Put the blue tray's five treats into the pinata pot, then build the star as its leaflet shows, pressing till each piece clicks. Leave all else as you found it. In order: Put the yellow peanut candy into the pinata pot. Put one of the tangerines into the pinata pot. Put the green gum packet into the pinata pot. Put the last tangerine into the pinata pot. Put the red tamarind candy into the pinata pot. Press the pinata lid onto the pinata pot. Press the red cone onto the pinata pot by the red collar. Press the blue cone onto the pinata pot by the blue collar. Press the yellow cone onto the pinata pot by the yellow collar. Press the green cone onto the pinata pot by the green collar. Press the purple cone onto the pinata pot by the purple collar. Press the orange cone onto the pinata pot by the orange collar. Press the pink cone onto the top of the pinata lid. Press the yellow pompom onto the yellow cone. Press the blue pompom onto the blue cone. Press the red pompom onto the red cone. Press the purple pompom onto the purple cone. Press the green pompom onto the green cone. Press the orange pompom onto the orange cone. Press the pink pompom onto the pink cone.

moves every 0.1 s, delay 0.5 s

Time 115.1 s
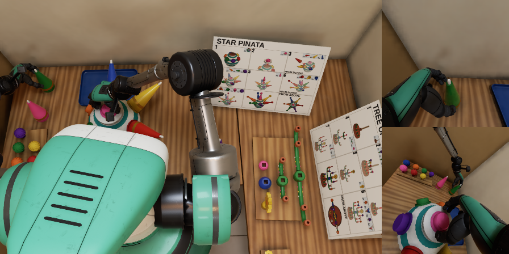C567 R426778380499600500405499531056t515511624i524582625m506583625r490540566l479539560e503667351 L345812431542588521546499411063t515492625i524414626m506414625r490460566l479460559e352737322

Rt500499500i500498500m500496500 Lt500496500i500505500m500505500
Rt500504500i500498500m500499500 Lt500496500i500505500m500505500
R500500499t501514498i499493499m500495499r500501498l500501498 Lt500501500i500506500m500500501
R501503499t502524495i499489498m500491497r500500497l501500497 Li500506500m500499500
R500505499t502526494i499487497m499489497r500500497l501500497 Lt500498500i500501500m500501500
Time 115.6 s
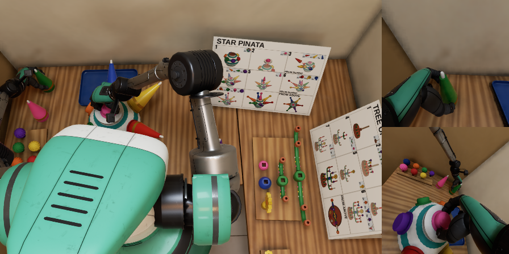C567 R427779380499600500405499531044t515517624i524575626m506576625r490540566l479539560e503668351 L347818432542588521546500411048t515486625i524422626m506422625r490460566l479460559e357741326

R500505500500500499500t502526494i499485497m499487497r500500497l501500497 Lt501486498i500503499m500506498r500500499l500500499
Rr500500497 Lt502476495i499508498m500511497r500500497l500500497
Rm500488497r500500497l500500498 Lt502473493i499513497m499513496
Rt503527493r500500497l500500498 Lr500500497
Lt501474494i498515496m499514496r500500497l501499498
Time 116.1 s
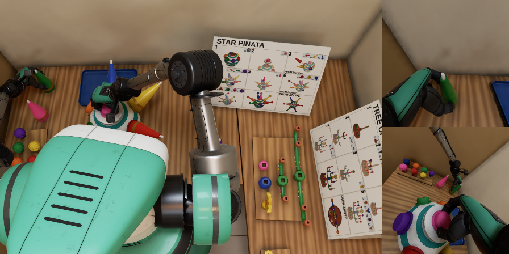C567 R427779380499600500405499531041t515519624i524574626m506575625r490540563l479539557e503669352 L347818432542588521546500411044t515486625i524429626m506424626r490460566l479460559e357741326

Ri498487497m500489497r500501498l500501498 Lt501475494l501499498
L500500501m500514496r500500497l500499498
hold
Rr499501499l500501499 Lt502474493r500499497l500500498
L500501501
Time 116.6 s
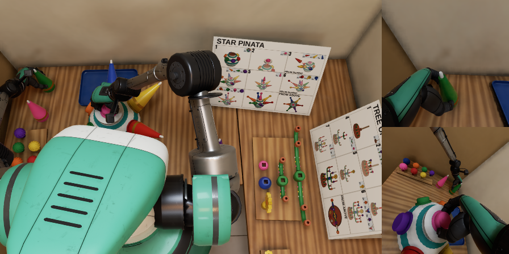C567 R426779380500600500405500531040t515518624i524573625m506573625r490540559l479539554e502669351 L347818432542588521546500411038t516481624i524428626m506426625r490460562l479460556e357741326

Ll500499498
Rr500501499l500501499 Lr499499498
L500493500501501500500
L502481499501502500500
L507474495504505500500r500498499l500500499
L514476490507511500500
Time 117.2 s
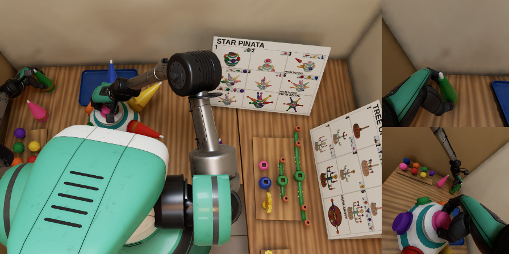C567 R426779380500600500405500531040t515518624i524573625m506574625r490541557l478541552e502669351 L347818432542588521546500411038t515481624i524429625m506427625r490459558l479459553e357741326

L520482485510515499500
L522484484511517499500
L522486483512517499500
L523486483512517499500
L523487483512517499500
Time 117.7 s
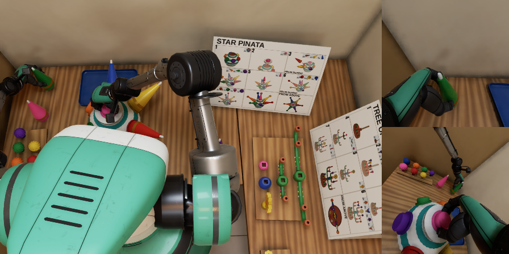C567 R426779380500600500405500531040t515518624i524573625m506574625r490542556l478542551e502669351 L349811431542588522543502410038t515481624i524429625m506427625r490458556l478458551e352738322

L523487484512518499500e500511483
L522488483512518498500
L521487483512517498500
L520488483512517499500
L519488482512517499500
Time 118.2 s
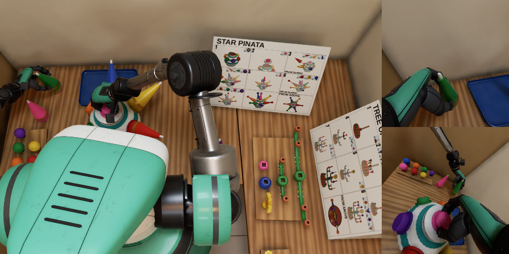C567 R426779380500600500405500531040t515518624i524573625m506574625r490542556l478542551e502669351 L359803423549583526518520404038t515481624i524429625m506427625r490457555l478458551e347741309

L518490481512517499500
L516490480512517499500
L514491479512517499500
L512491478512517499500
L510492477512517499500e502502497
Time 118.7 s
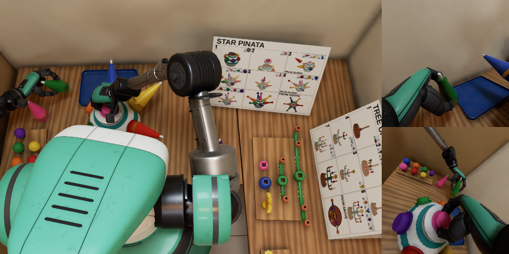C567 R426779380500600500405500531040t515518624i524573625m506574625r490542556l478542551e502669351 L371796414558577527489540409038t515481624i524429625m506427625r490457555l478458551e347746301

L509493477512517499500
L507494475512517499500
L506494474512516499500
L503494474513516499500
L502496473513517499500t501474494
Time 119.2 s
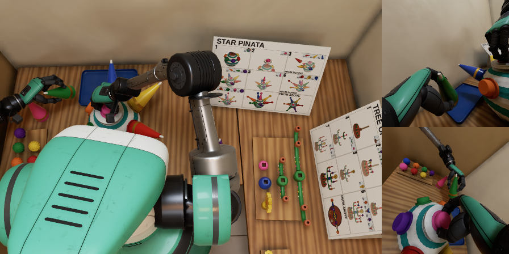C567 R426779380500600500405500531040t515518624i524573625m506574625r490542556l478542551e502669351 L379790403566571525465558426038t515481624i524429625m506427625r490457555l478458551e349750297

L501496472513517499500
L500497471512516500500e497497498
L499497471512516500500e496496498
L498496471512516500500
L499496471513516499500
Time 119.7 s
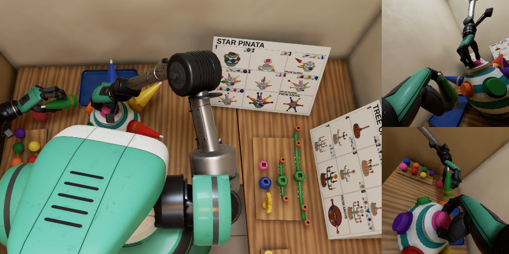C567 R426779380500600500405500531040t515518624i524573625m506574625r490542556l478542551e502669351 L382786390573565521449572454038t515481624i524429625m506427625r490457555l478458551e350751295

L499496471513517499500
L501498473512516500500
L504501477511514500500
L509505484508511500500
L515508493504507500500
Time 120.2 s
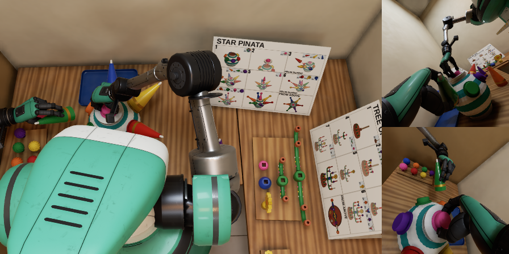C567 R426779380500600500405500531040t515518624i524573625m506574625r490542556l478542551e502669351 L382784375578561515441579487038t515482625i524430625m506428625r490457555l478458551e349750293

L514508500
L508505502500501500500
hold
hold
hold
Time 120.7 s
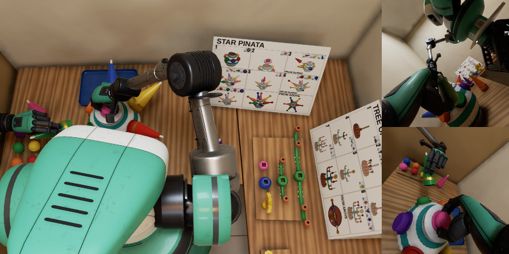C567 R426779380500600500405500531040t515518624i524573625m506574625r490542556l478542551e502669351 L384784362581558508442579519038t515482625i524430625m506428625r490457555l478458551e349750291

hold
L505504498501499500500e498499496
L510508495501498499500
L514510493502497499500
L515510495502497499500
L514509498
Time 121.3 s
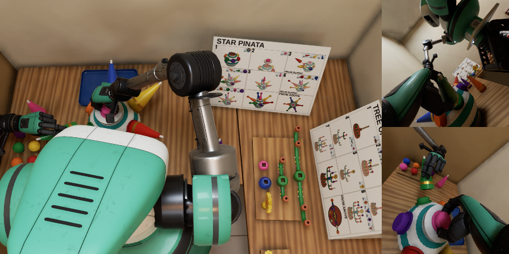C567 R426779380500600500405500531040t515518624i524573625m506574625r490542556l478542551e502669351 L387786362582558506443579521038t515482625i524430625m506428625r490457555l478458551e351752292

L511507502501499499500
L509505504
L507504505
L504502503
L502501502
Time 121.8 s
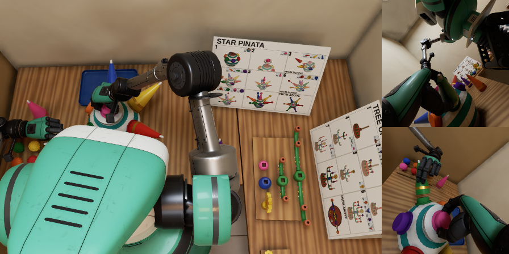C567 R426779380500600500405500531040t515518624i524573625m506574625r490542556l478542551e502669351 L393790360582556511443579521038t515482625i524430625m506427625r490457555l478458551e351753288

hold
hold
L502501502
L504503503
L506504504
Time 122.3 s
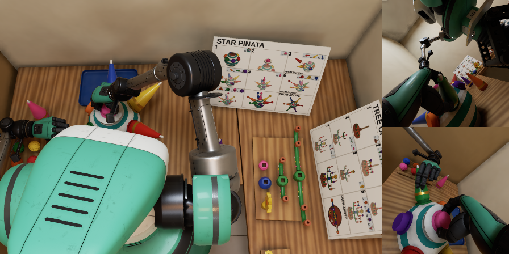C567 R426779380500600500405500531040t515518624i524573625m506574625r490542556l478542551e502669351 L397792361582556512443579522039t515482625i524430625m506427625r490457555l478458551e353755289

L506503505
L506503505
L508505505
Rt504527493r500501500 L510506506t501472493m501512497
L511506507t502472493i498513497m500513496
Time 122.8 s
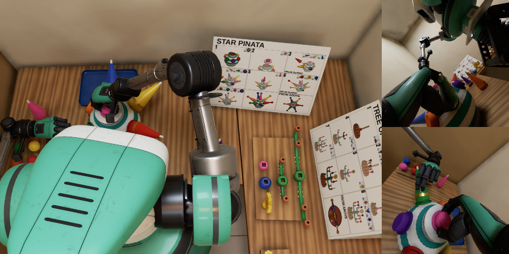C567 R426779380500600500405500531040t515518624i524573625m506574625r490542556l478542551e502669351 L398793362582556512443579522039t515482625i524430625m506427625r490457555l478458551e354756289

L511507506
hold
L509506505
hold
R499504498t505521496i499491498m500492498 L507505504
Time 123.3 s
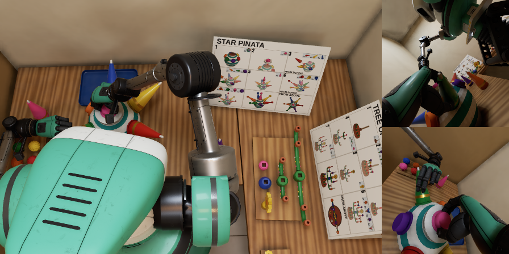C567 R426779380500600501405500531040t515518624i524573625m506573625r490543556l478542551e502669351 L399793363582556512443579522039t516482624i525429625m507427625r490457555l478458551e355757291

R500501498t502507499i500497499m500497499 L504503502
R500499498t500499500i500501500m500501500 L500501499t500480496i498511498m500510498
Rt500499500i500501500m500501500 L498500498t500493499i499504499m500504499
Rt500498500i500501500m500501500 L497500498t500501500i500499500m500500499
R500499499t500498500i500502500m500502500 L498500498t501501500i500499500m500499500
R500497499t501495500i500506500m500505500r500499501l500499501 Lt501502500i500499500m500499500
R501487498500500501500t501497500i500506500m500506500r500500503 Lt501502500i500498500m500499500
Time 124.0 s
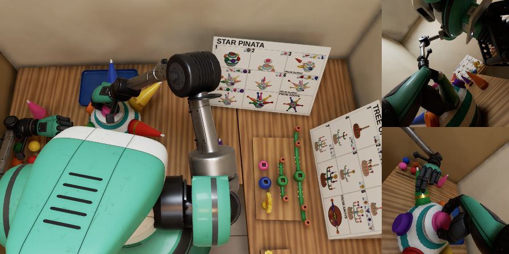C567 R427779380500600501405500531041t514517624i523573625m506573625r490543556l478542551e502668351 L400793363582556512443579522039t517481624i525428625m506426625r490457555l478458551e355757291

R504478496500500503500t501499500i500503500m500503500r500499504l501498505 L498499499t500505500i500493500m500495500r500501501l500501501
R513480490500500509500t501500500i500502500m500502500r500497505l501499503 L491493498t499504500i499494500m500495500r500501502e493493499
R524491482499501515500t501499500i500502500r500498506l501499505e578526517 L483487498t498501500i499498500m500497500r500502506l501502505
R531501477498501518500r500499505l500499504e600554518 L477479498500501502500t498501500i499499500r500501504l501501503
R534507476498501519500t500499500m500501500l500499504 L478475500500502505500t499502500i500498500m500499500r500503504l501501505
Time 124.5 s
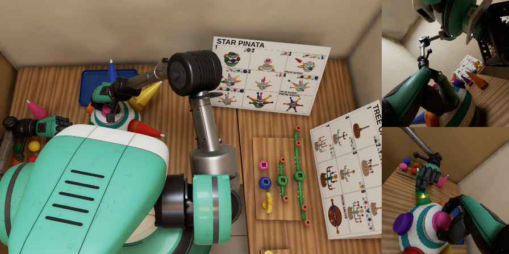C567 R427779380500600500405500531049t514513624i523577625m506577625r490543556l478542551e502668351 L399793363582556512443579522043t517483624i525426626m506424625r490457555l478458551e355757290

R534509475499501520500i500501500l500500502 L493477505501505510500i500497500r500502504l500501504
R533510474499501521500t500499500i500501500m500502500r500500501 L512483510502507514500t500502500m500498500
R532511474499500521500 L524487513502508516500t500503500i500498500m500498500
R533511475499500520500t500499500i500501500 L528488514502508517500i500498500m500498500r500499502l501500501
R534511475499501520500 L528488514502508517500t500503500i500498500m500498500l501500501
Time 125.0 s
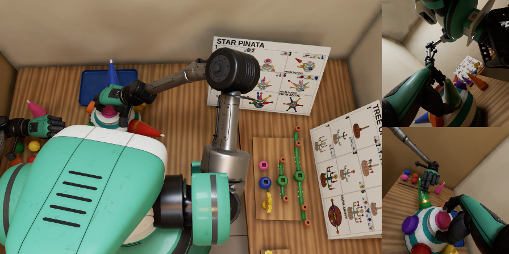C567 R433772373482598499407483532056t515511624i524582625m506582625r490540564l479539557e529675354 L393789362582556511443579522052t515487624i524420626m506419625r490459560l478460554e351753289

R533511474499501520500t500499500i500501500m500501500 L528488514502508517500i500497500m500497500
R532512473499500520500t500499500i500501500e525526446 L527489513501508517500m500498500
R531512474499500521500t500498500i500502500m500501500e517512459 L527490513502508517500t500501500
R531511476499502521500 L527490513502508517500t500501500
R532511476498502521500m500501500 L527490513502508516500
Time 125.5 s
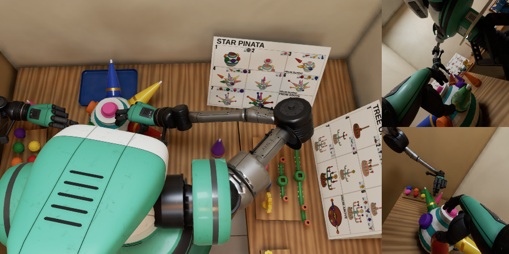C567 R448775361449586499419452533058t515510624i524583625m506584625r490540566l478539559e569713338 L397781366567574505429563531059t515490624i524416626m506416625r490460565l478461559e347747294

R532511476497503520500 L527490513502508516500
R532512477497505520500t500499500i500501500m500502500 L526490512502508517500
R532512479495507519500 L526490512502507517500
R532513481494508518500 L525491511502507516500
R530512485493510516500 L521492510502506514500
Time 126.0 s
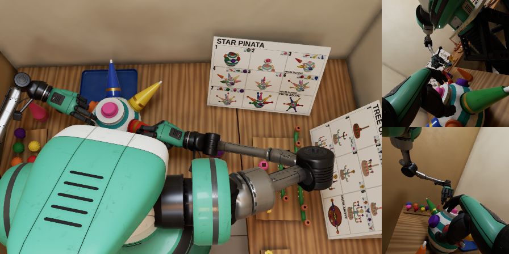C567 R463779348422563499441428535061t515509624i524585625m506585625r490540566l478539559e581725313 L410776373542591499419538544063t515492624i524414626m506414625r490460566l479461559e350746308

R528512487492512514500 L517493508502505511500
R526511491490513512500 L512495506501504508500e510491518
R524511494489514510500 L509497504501503505500e505490513
R522510497488515508500
R520509500488515506500t500499500 L502499500500500501500
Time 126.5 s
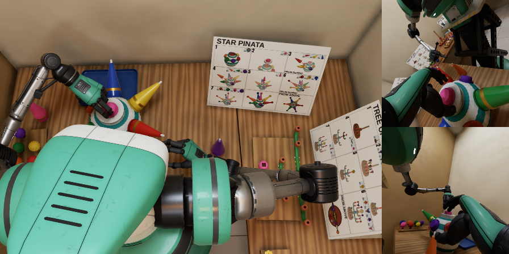C567 R479783338406534506472415545064t515508624i524586625m506587625r490540566l478539559e583728304 L423772379514599498418512556064t515493624i524414626m506414625r490460566l479461559e360744326

R518508502487515504500
R516507503487516503500 L500499500500500500500
R516507504487516503500
R516507504487516503500
R516506504487515503500
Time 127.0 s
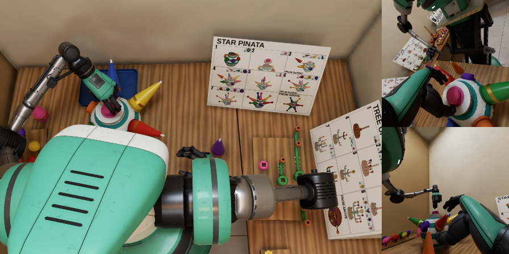C567 R492788335405518524500421562064t515508624i524586625m506587625r490540566l478539559e583731300 L428770382500600500421500562064t515493624i524414626m506414625r490460566l479461559e365740334

R516506504487515503500
R516506505487515502500
R516507505487516502500
R516506505487516502500
R516506505487516503500
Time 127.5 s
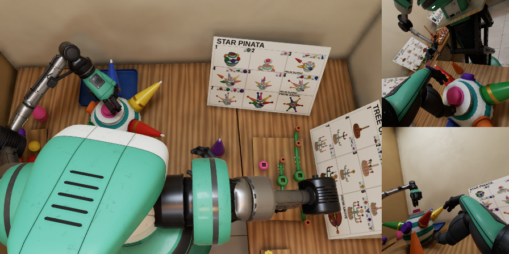C567 R502792338413520545524438575065t515507624i524586625m506587625r490540566l478539559e583731296 L428769382500600500421500561064t515493624i524414626m506414625r490460566l479461559e365740334

R516506505488515503500
R516506505488515503500
R516506506487515502500 L500500500
R516506506487516502500
R515506506487516503500
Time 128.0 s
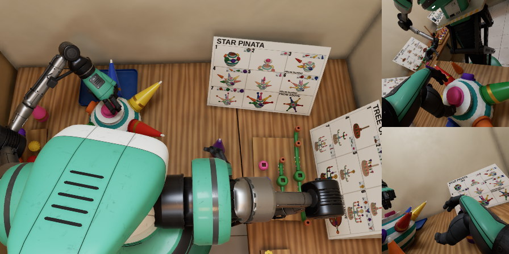C567 R511795341426529561547458577065t515507624i524586625m506587625r490540566l478539559e585729294 L428769382500600500421500561064t515493624i524414626m506414625r490460566l479461559e365740334

R515505506487515503500
R516505507487515503500
R516505506487515502500
R513505505489513502500
R511504504491511501500
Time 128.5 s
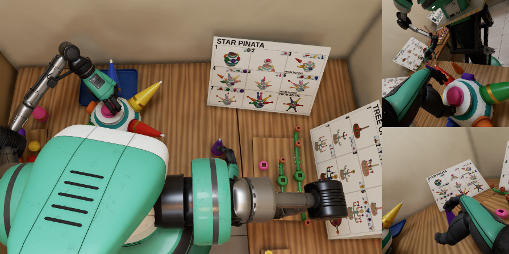C567 R519799344442541571568477569065t515507624i524586625m506587625r490540566l478539559e585726293 L428769382500600500421500561064t515493624i524414626m506414625r490460566l479461559e365740334

R508502504494508501500
R506501503495505501500
R503501501497503501500
R501500500499501500500
hold
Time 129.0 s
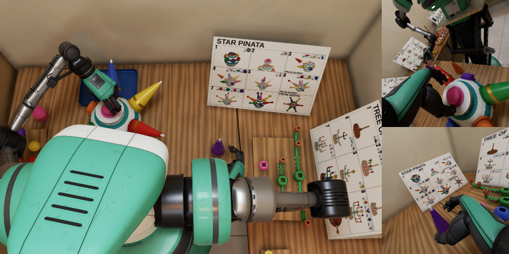C567 R528803347458554573585495553065t515507624i524586625m506587625r490540566l478539559e586723293 L428769382500600500421500561064t515493624i524414626m506414625r490460566l479461559e365740334

hold
hold
hold
hold
L500500499
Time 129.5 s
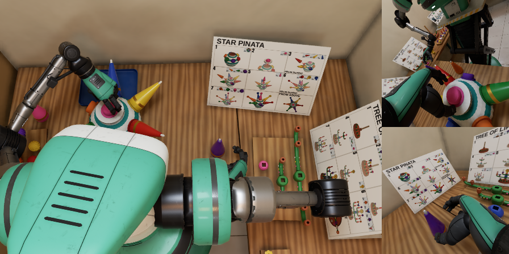C567 R531804348463559572589500545065t515507624i524586625m506587625r490540566l478539559e587722293 L428769382500600500421500561064t515493624i524414626m506414625r490460566l479461559e365740334

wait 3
R498506505 L500510501
R495513510 L500519501
R492519515e493520510 L501523501
R491522518 L500519501t500498500i500502500m500503500
R491524519 L500511500t500495500i500504500m500505500
R492523516t500503500i500497500m500497500 Lm500505500
R494517512t500506500i500494500m500495500 Lt500496500i500504500m500505500
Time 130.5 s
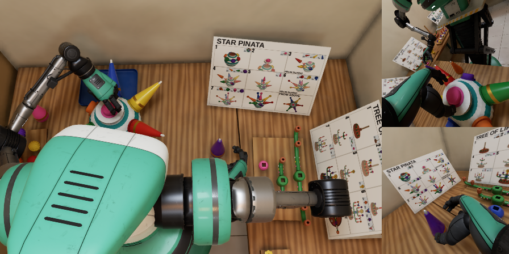C567 R530804348463559572589500546065t515507624i524586625m506587625r490540566l478539559e586723294 L428771382500600500421500561064t515493624i524414626m506414625r490460566l479461559e365740334

R496512508 Lt500496500i500505500m500505500
R498506504t500505500i500495500m500495500 Lt500496500i500505500m500505500
Rt500504500i500495500m500495500 Lt500496500i500505500m500505500
Rt500504500i500495500 Lt500496500i500506500m500505500
R500500500t500504500i500495500m500496500 Lt500496500i500506500m500500501
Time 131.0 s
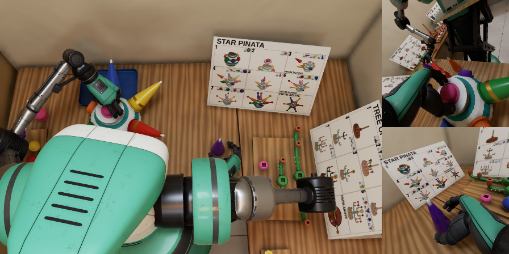C567 R526816357463559572589500546064t515507624i524586625m506586625r490540566l478539559e582734298 L428778382500600500421500561056t515489625i524417626m506418625r490460566l479461559e366743333

R500500500t500504500i500495500m500496500 Lt500501500i500503500m500499500
Rt500499500i500496500m500501500 Lt500491499i499505499m500505499r500500499
Rt500501500i500501500m501500500 L500500501500498500500t501480496i498509498m500510497r500500497l500500498
Rt500511498i500497499m500496499r500500499l501500499 L500499501500495500500t502473493i498513497m499513496l501500497
Rt501521496i499492498m500490498r500500497l501500497 L500499500500491500500r500500497
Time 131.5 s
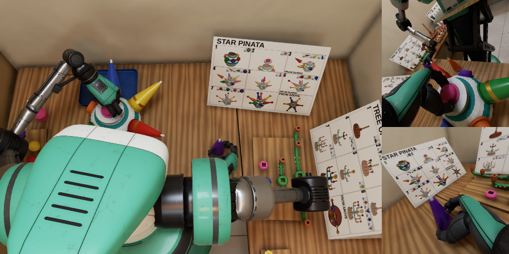C567 R525819359463559572589500546047t515515624i524577625m506578625r490540566l478539559e580737299 L428778382500600500421500561044t515484625i524424626m506425625r490460566l479461559e366743333

Rt502526494i499488498m499487497 L500499500500488500500t503474494i498515497m500514496r500500497l501499497
Rt502524495i499488498r500500497l500500497 L501499501500485500500m500514496r500500497
Rt502524494i499487497m500486496r500500497 L501499501500482500500t507474494r500500497l500500498
Rr500500497l501501498 L500499501501480500500r500499497l500500498
Rt502525494r500500497l501501498 L499499500501479500500t510474494l500500498
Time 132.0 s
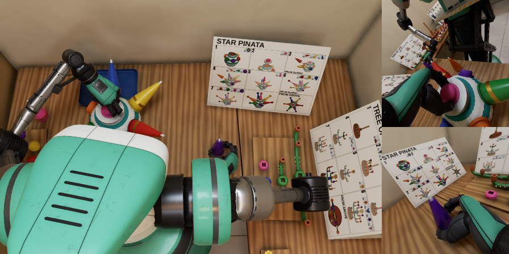C567 R525819359463559572589500546043t515517624i524574625m506577625r490540566l479539559e580737299 L428778382500600500419500559040t514481624i524426626m506426625r490460563l479461558e365743332

Rr500500497l500501498 L499499500500478500500
L500499500500479500500t512473493r499499498l500499499
Rr500501498l500500498 L500499500500479500500
L500499500500479500500
L500499499500479500500t511473493r500498499l500499499
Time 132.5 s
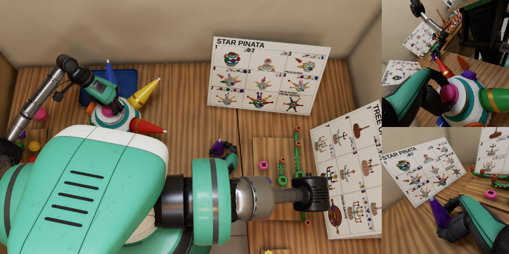C567 R525819359463559572589500546039t515519624i524572625m507575625r490540561l479540555e580737299 L428778382500600500407500536039t509481624i524427626m507426625r490460559l479461554e361744327

Rr499501499l500501499 L500499500501479500500
L500499500501479500500
L500499500500479500500
Rr500502499 L500499499500479500500
L500499500500479500500t511473493m499513496
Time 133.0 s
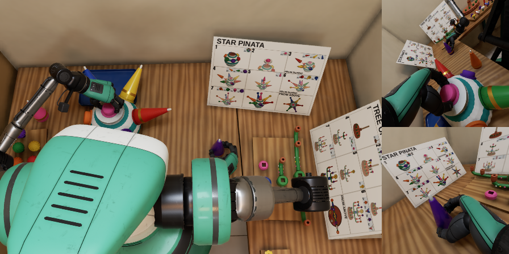C567 R525819359463559572589500546039t515519624i524572625m507575625r490541557l479540552e580737299 L428778382500600499400500501039t512481624i524427626m507427625r490458557l478459552e356745320

L500499500500479500500
L500500500500479500500
L500500499500479500500
L500499499500479500500
L500499500500479501500
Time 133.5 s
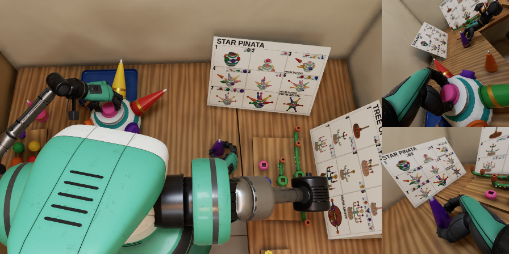C567 R525819359463559572589500546039t515519624i524572625m507575625r490542556l478541551e580737299 L428778382500600500406500465039t513482624i524427626m507427625r490457556l478459551e352744313

L500500500500479501500
L500500500500479500500
L500500499500479500500
L500500500500479500500
L501500500500479500500
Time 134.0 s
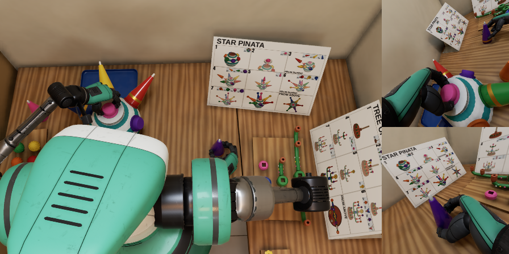C567 R525819359463559572589500546039t515519624i524572625m507575625r490543556l478541551e580737299 L428778382501600500424500435039t515482624i525427626m506427625r490457556l478459551e350745309

L500500500500479501500
L500500499500479501500
L500500499500479500500
L501500499500479500500e513510506
L501500500500479500500
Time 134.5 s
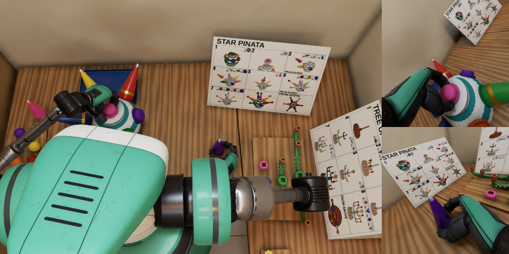C567 R525819359463559572589500546039t515519624i524572625m507575625r490543556l478541551e580737299 L428778382501600500451500413039t515482624i525427626m506428625r490457556l478459551e352748308

L500500501500479501500
L500500500499479501500
L500500500499479501500
L501500500500481500500i497515496m500511497
L500500500500484500500
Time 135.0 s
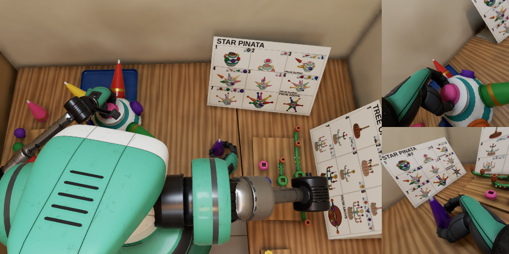C567 R525819359463559572589500546039t515519624i524572625m507575625r490543556l478541551e580737299 L428778382501600500485500401039t515482624i525427626m506428625r490457556l478459551e357754309

L500500500500487500500
L500500500500491501500
L500503500500499501500
L500505500500505500500
hold
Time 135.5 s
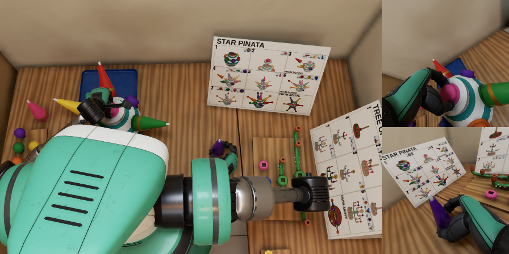C567 R525819359463559572589500546039t515519624i524572625m507575625r490543556l478541551e580737299 L428778382501600500520500402039t515482624i524427626m506428625r490457556l478459551e366759312

hold
L500505500499500500500
hold
Lt506473493
hold
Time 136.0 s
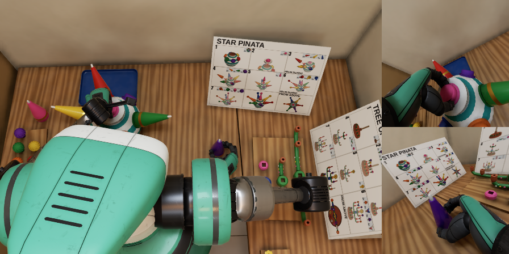C567 R525819359463559572589500546039t515519624i524572625m507575625r490543556l478541551e580737299 L428778382500600501528501404039t516482624i524427625m506428625r490457556l478459551e368760313

hold
R498487502500499501500
R496476505499497503500
R490478510499492507500
R485488515499488510500t503525494i498488498
R482495519498485512500
R482497520498484513500 Lt505473493
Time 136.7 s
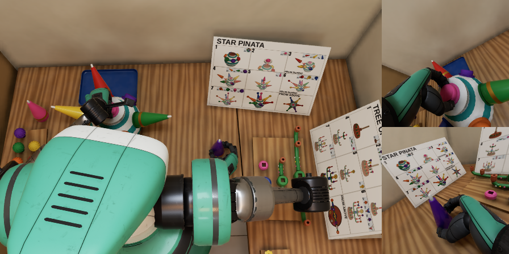C567 R525819359463559572589500546039t515519624i524572625m507575625r490543556l478541551e580737299 L428778382501600501526500403039t517482624i524427625m506428625r490457556l478459551e368760313

R481499520498484513500
R481499519498484513500
R480499520497484513500
R480499520497483513500
R480500520498483513500
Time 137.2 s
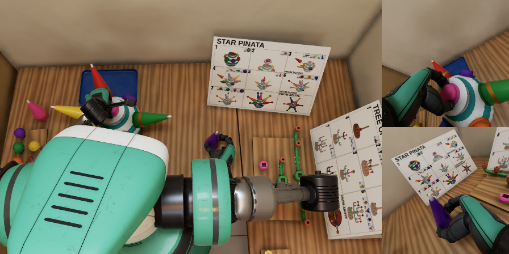C567 R519811364446554564580511558039t516519624i524572625m507575625r490543556l478541551e584729299 L428778382501600501526500403039t517482624i524426625m506428625r490457556l478459551e368760313

R480500521498484513500
R479500521497484513500
R479499522496485513500e491510519 Lt504473493
R477497526494486512500e488506530
R473493530491487512500e484500542
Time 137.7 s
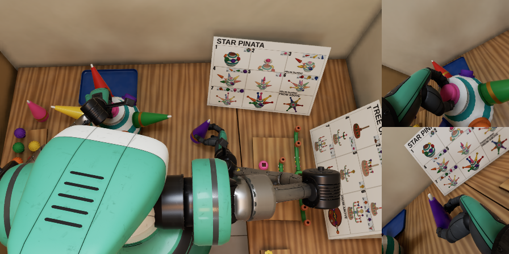C567 R507810373419540543556530577039t516519624i524572625m507575625r490543556l478541551e584728302 L428778382501600501526500403039t516482624i524427625m506428625r490457556l478459551e368760313

R470489535488489511500e481490550
R468485538485490509500
R467480540482493507500
R467477541480495505500
R468477540480497504500
